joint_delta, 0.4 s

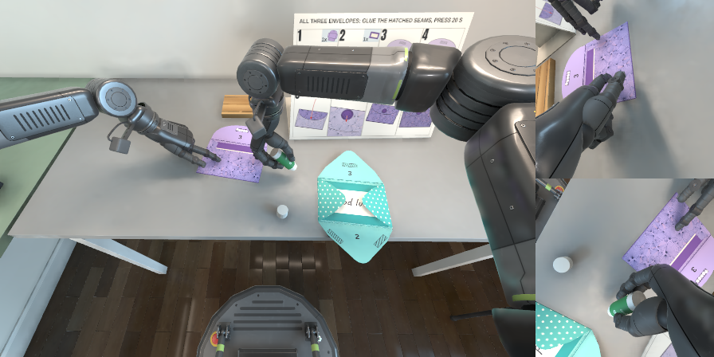R joints 104 12 -99 85 94 -88 -10, 470 -44 69, -9 -68 -73, 10 72 -68, 16, tips 15 36 125, 24 68 125, 5 67 124, -19 139 103, -36 119 90. L joints 101 53 -107 93 109 -55 -46, 504 237 4, -4 20 -98, -20 96 20, 0, tips 56 -104 74, 27 -144 95, 5 -40 64, -10 -37 59, -29 -36 55. Torso joints 186. Base. Head 0 49. Camera 148 2 493, 53 0 -85, 0 -100 0

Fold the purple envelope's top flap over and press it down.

R502502489575500513572485t501520493i498490496m501491497r500500500l500500500 L521454528429526444489501t501501500i499502502m500500500r500501500l500500500 T499 B500500500
